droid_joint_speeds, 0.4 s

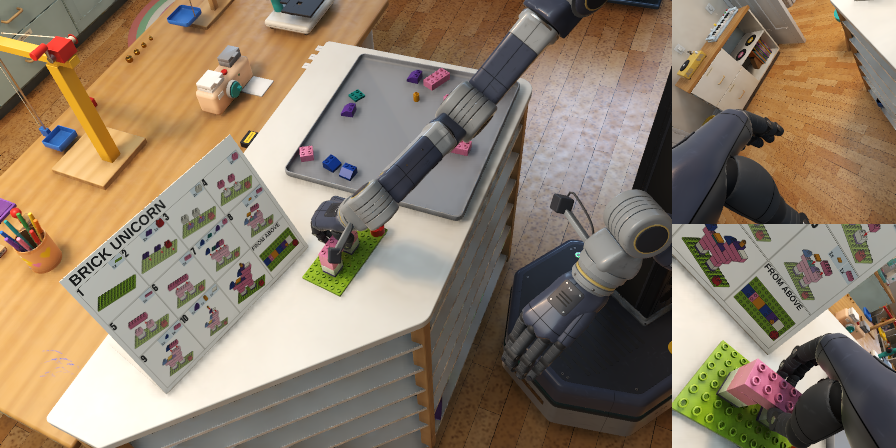R joints 0 54 -31 41 -15 -94 78, 630 -223 68, -14 -10 -99, 46 -89 3, 25, tips 14 28 123, 23 68 125, 7 68 124, -10 43 56, -22 42 51. L joints 46 52 -52 107 34 -98 26, 515 233 236, 0 0 -100, -100 0 0, 96, tips 15 12 123, 21 -106 124, 4 -106 125, -13 -107 122, -28 -104 102. Torso joints 574. Base. Camera 909 553 1139, -22 -59 -78, -86 49 -14

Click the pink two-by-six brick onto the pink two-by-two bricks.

[-0.02, 0.01, 0.00, -0.08, 0.00, 0.05, 0.02, 0.89, 0.003, 0.002, 0.001, 0.000, 0.000, 0.000, -0.001, -0.001, 0.003, 0.000, 0.000, 0.000, 0.000, 0.000, 0.000, -0.01, 0.01, 0.00, -0.02, 0.00, 0.01, 0.00, 0.00, 0.000, 0.000, 0.000, 0.000, 0.000, 0.000, 0.000, 0.000, 0.000, 0.000, 0.000, 0.000, 0.000, 0.000, 0.000, -0.001, 0.000, 0.000, 0.000]
